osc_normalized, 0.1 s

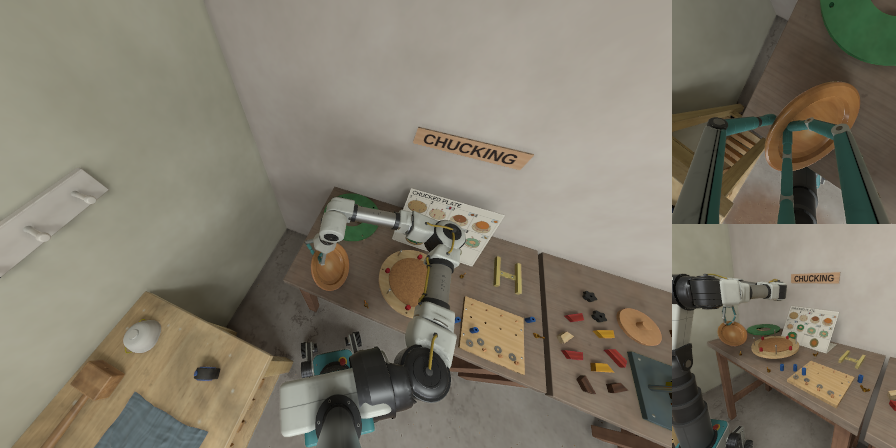R 489 -6 125, 14 22 -97, -53 -81 -26, 13, tips 0 -19 198, 3 10 196, -4 9 196. Base. Head -10 58. Camera 91 -17 1005, 52 -9 -85, -17 -98 0

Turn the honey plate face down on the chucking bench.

[-0.042, -0.063, 0.041, 0.087, -0.057, -0.001, 0.71, 0.000, 0.000, 0.000, 0.000, 0.000, 0.000, 0.000, 0.000, 0.000, 0.000, 0.000, 0.000, 0.000, 0.000]
